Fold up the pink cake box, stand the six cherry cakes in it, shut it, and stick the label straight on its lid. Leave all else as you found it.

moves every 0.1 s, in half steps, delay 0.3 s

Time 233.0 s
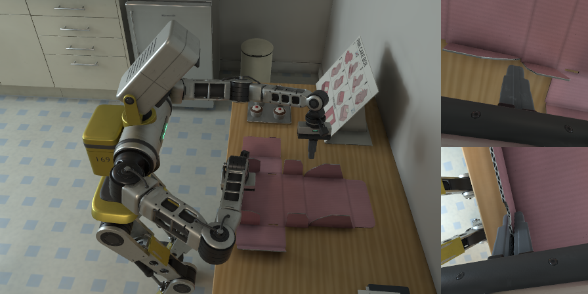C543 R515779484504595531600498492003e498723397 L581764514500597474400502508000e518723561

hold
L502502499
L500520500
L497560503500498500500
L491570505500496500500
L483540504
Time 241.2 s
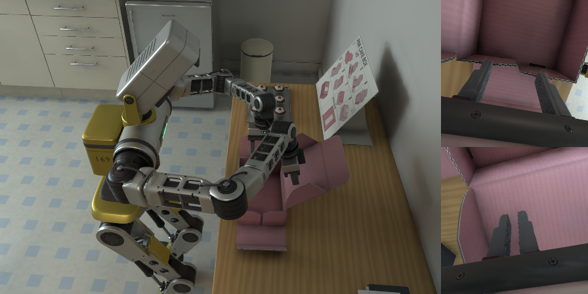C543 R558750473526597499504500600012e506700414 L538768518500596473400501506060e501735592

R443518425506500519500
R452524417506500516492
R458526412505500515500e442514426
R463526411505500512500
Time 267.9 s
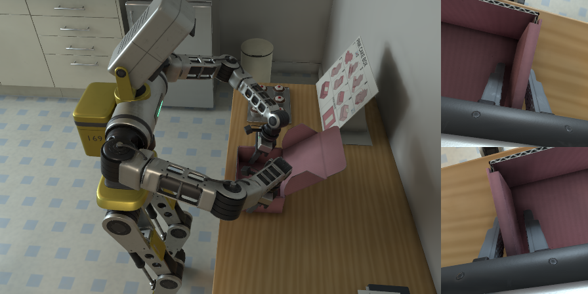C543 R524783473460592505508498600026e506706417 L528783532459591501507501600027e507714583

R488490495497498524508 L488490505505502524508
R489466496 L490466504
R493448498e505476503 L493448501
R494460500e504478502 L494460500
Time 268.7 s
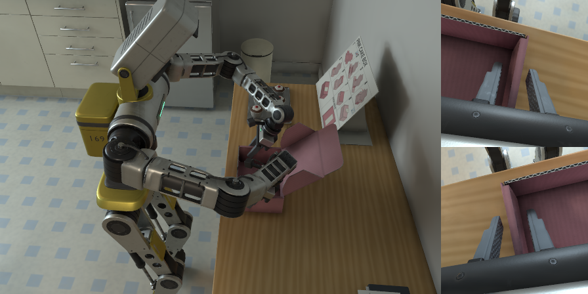C543 R522774472451587503508501600034e507702417 L527774532450587504508500600035e508710584

hold
R498504501 L500504500
R498506501
L500504500
hold
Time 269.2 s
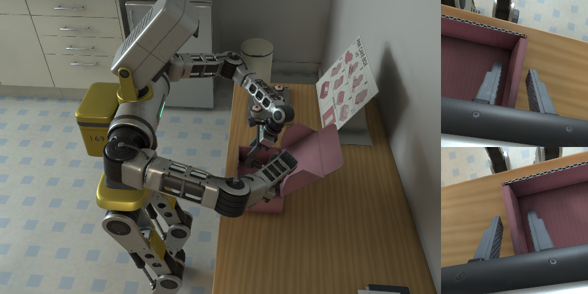C543 R522774472451587503507500600034e507702417 L527774532450586504508500600035e508710583

hold
hold
R492458499 L490460501
R486418499500502500500 L484424506499498498509
R489420494499510496500 L497428527500494494500
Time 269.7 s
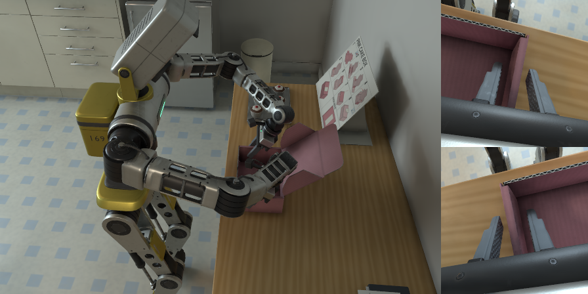C543 R522774472451587503507500600034e507703417 L527774532450586504508500600035e508710583

R495446488498518494505 L512456550502490490516
R504466480496526490500 L527480571504486486500
R507478475497532487507 L536496585506482482514
R507482475497534487500e479476455 L540502589504482480500
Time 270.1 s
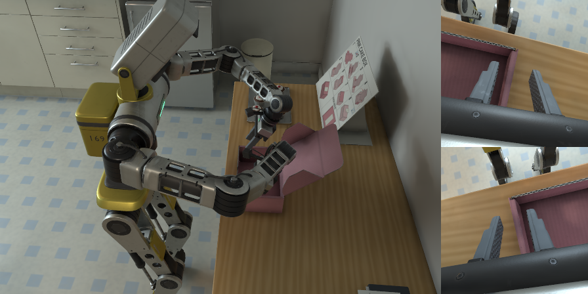C543 R520761472452588505511501599034e506696412 L525762535452588503506500600044e507705589

R509482474495534488500e477474459 L542504591504482480500
R509484474495534488500e476476460 L542504591507482481500
R509484474495532488506 L542504588507482481500
R509482474495532485500 L542502588504482480500
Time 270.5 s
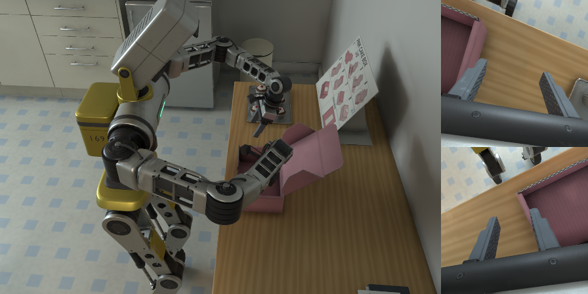C543 R521755467462592512533501594043e502690402 L532760552463593500493497600074e499701599

R508482472495534485500 L541504594504482480500e471484525
R509482471497534487500 L541504594506484479500e471488522
R511482472495532488505 L543502592506484479500e478492517
R511482472495532488500 L541504594506482479500e481496514
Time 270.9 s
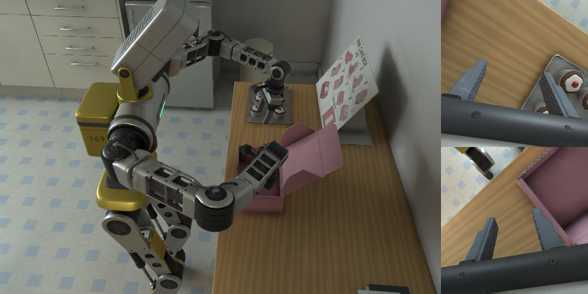C543 R523751461475595517556500583049e497685393 L542760572477597500479495598074e491699606

R511480472495534485500 L541502594506480479500
R508480472495534485500 L541502594506482479500
R508480472495532488500 L543502592506482479500
R509480471495532488500 L541502594506482479500
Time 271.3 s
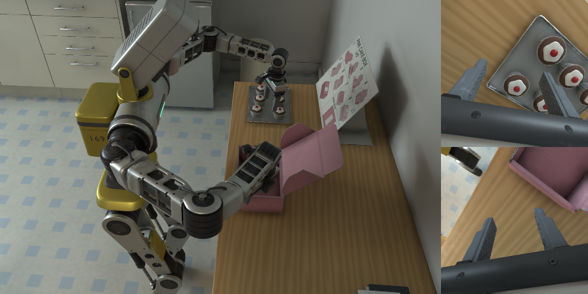C543 R525747455490598518575496566054e490681387 L551761593492600501465496594074e486697610

R509480471495534485503 L539502588506484482500
R509480471495534485500 L524500553504490489500
R509478471495532488500 L509500516
R509478471495532488500
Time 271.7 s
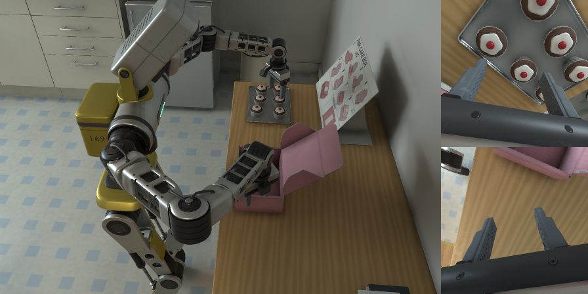C543 R527742449504599516589489545054e484679381 L560761614507600505452499588074e485697611

R509478471495534485500e480484489
R509478471495534485500
R506478471495532488500
R506482474496528490500
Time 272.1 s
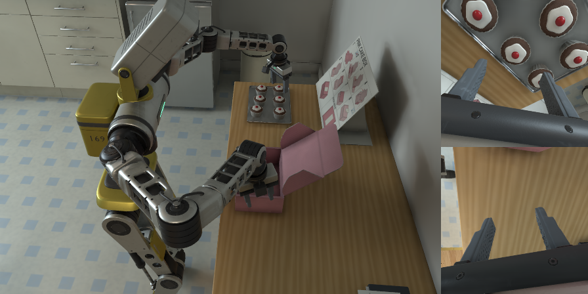C543 R529738442517598509596481522057e479676378 L563761621512599507448500585074e486698611

R507484478496524490500
R504490486498514494500
hold
hold
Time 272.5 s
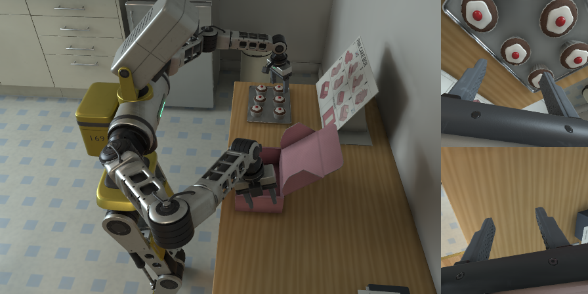C543 R531732435529596500596471497057e475674376 L563761621512599507448500585074e486698611

hold
hold
hold
R500498500 L502498499
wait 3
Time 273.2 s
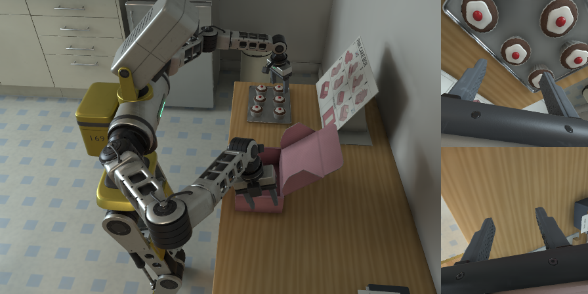C543 R531731434531595498595469493057e475674375 L563761621512599507448500585074e486698611

L504534505
L507568508
L507578508
L505568506
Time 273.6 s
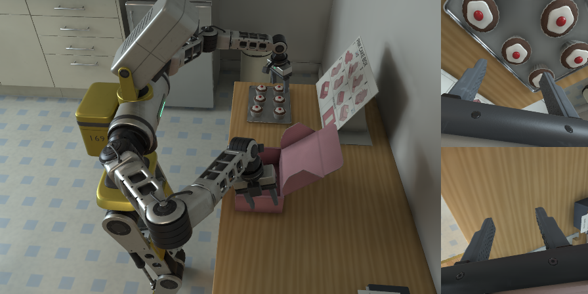C543 R531731434531595498595469493057e474673375 L564762621512599507448500585074e486698611

L503554503
L500542500502500499479
L500524500
L501510502
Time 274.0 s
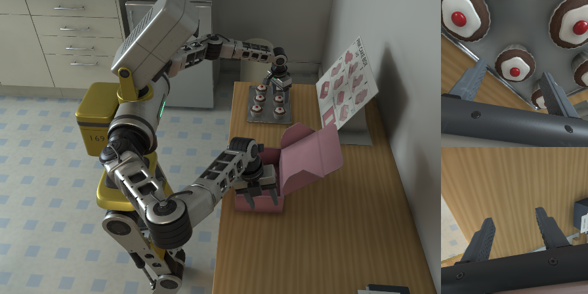C543 R531731434531595498595469493057e474673375 L565778622511599507448500585074e490704607

hold
hold
hold
L498500501
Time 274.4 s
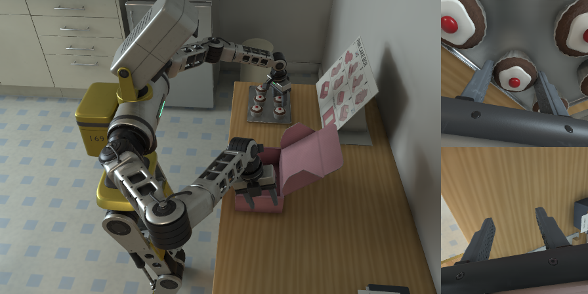C543 R531731434531595498595469493057e474673375 L565781622512599508448500585056e491706605

R501500502 L497464497498500501500e492476512
L494428487498502501500
L486426462500508500500
L476450439500514500500
L469470418500520500500
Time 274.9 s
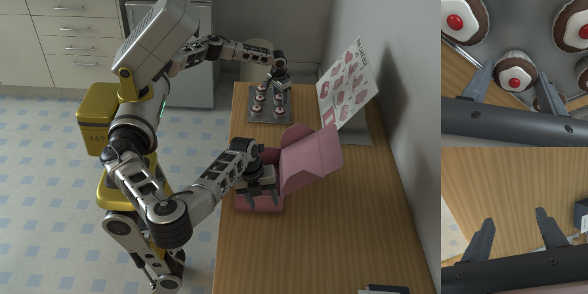C543 R532731434531595498595469493057e475674375 L565776621512599507448500585056e490704606

L466482405498522501500
L463486399498524501500
L462488398498524501500
L462488401500524500500
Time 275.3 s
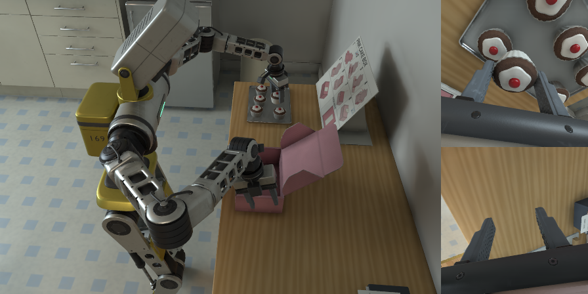C543 R531731434531595498595469493057e475674375 L559766607513599506459500591056e483699612

L463486399500524500500e504490499
L463486399498522501500e513492494
L463486399498522501500
L462488401498524501500
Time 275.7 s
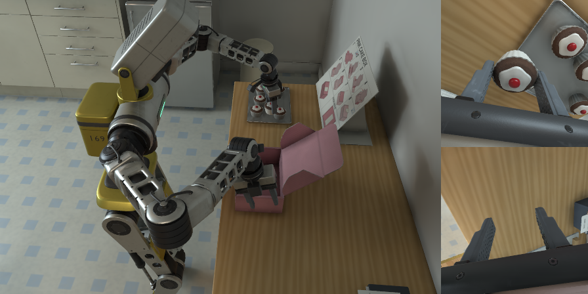C543 R531731434531595498595469493057e475674375 L551763585514599504476500597056e479698614

L462488401498524501500
L463488399500524500500
L466488400500524500500
L475490400498522501500
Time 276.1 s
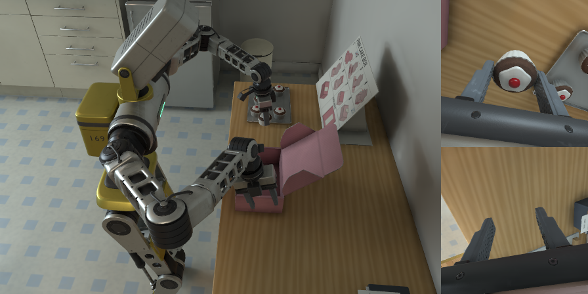C543 R531731434531595498595469493057e475674375 L543760563514599501493500600056e483697613

L486494398498522501500e562506446
L503496397500524500500e567504437
L518498395500524500500e568508426
L520500395500524500500e563510419
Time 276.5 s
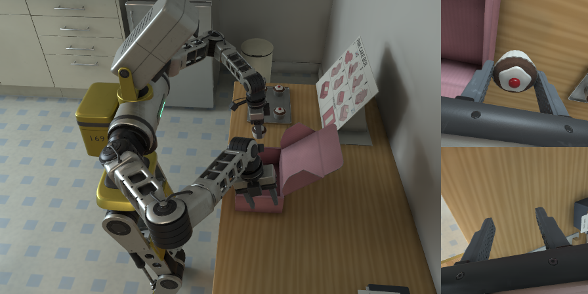C543 R531731434531595498595469493057e475674375 L536758540514599498511500599056e492700606

L520500395500522500500e556506418
L522500397499522498500e549504413
L521500402499522498500
L511498440499514498500
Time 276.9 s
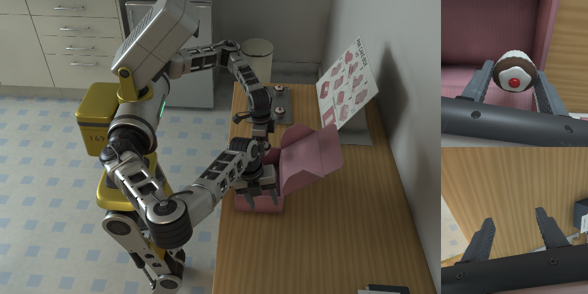C543 R531731434531595498595469493057e475673375 L539758517513599496529500596056e507701590

L504498480
hold
hold
hold
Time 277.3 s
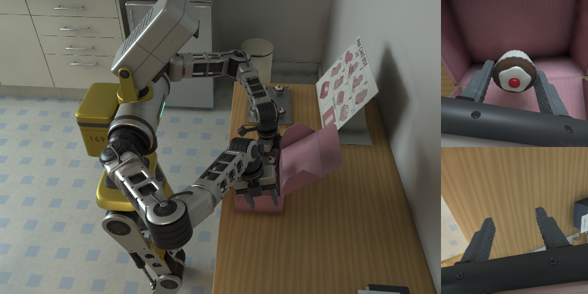C543 R531731434531595498595469493057e475674375 L542758501513599495541500591056e515702573

hold
L500542500
L500582500
L500592500
L500580500
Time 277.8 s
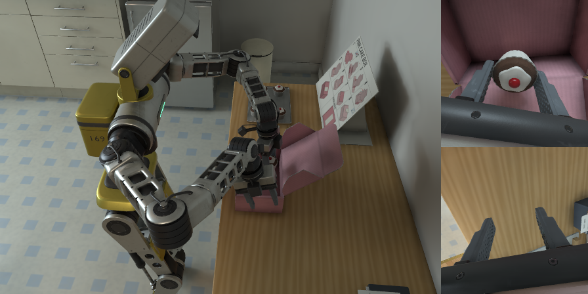C543 R531731434531595498595469493057e475674375 L543758501513599494541500591056e515702573

L498564501e495524494
L500544500500500500515
L500522500500500500509
hold
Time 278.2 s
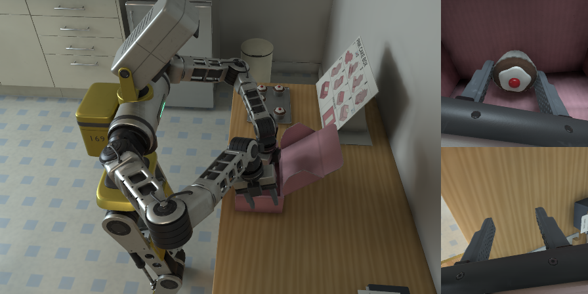C543 R531731434531595498595469493057e475674375 L543776501513599494540500591056e513711572

hold
L500492500
L500456500
L500416503
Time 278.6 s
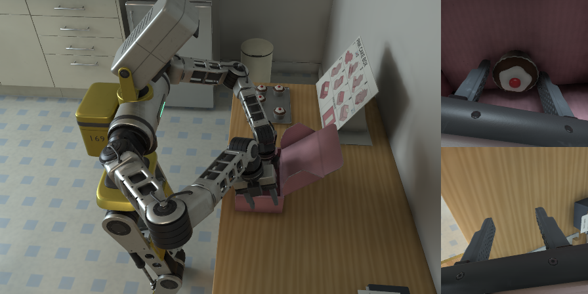C543 R531731434531595498595469493057e475674375 L543782501513599494540500591065e513713571

L499406511
L497422527500500500503
L496452556
L494480585501502502500e469478571
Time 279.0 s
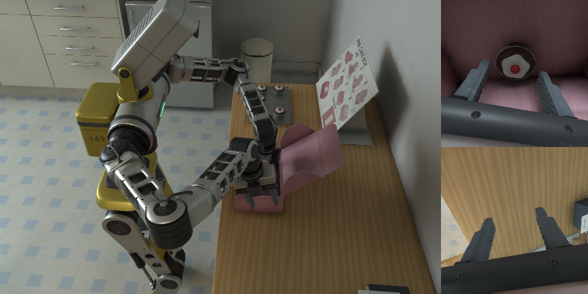C543 R531731434531595498595469493057e475674375 L543772501513599494540500591065e514709572

L493494599e456484583
L492500604500502500503e446488584
L491502606e440488578
L490502604
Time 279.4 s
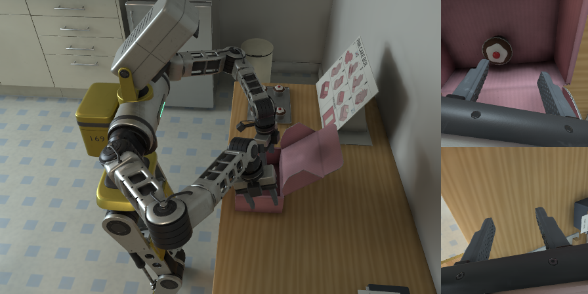C543 R531731434531595498595469493057e475674375 L542761513513599494541500591068e510703584

L490500604
L492500604500500500503
L498500602
L508500598
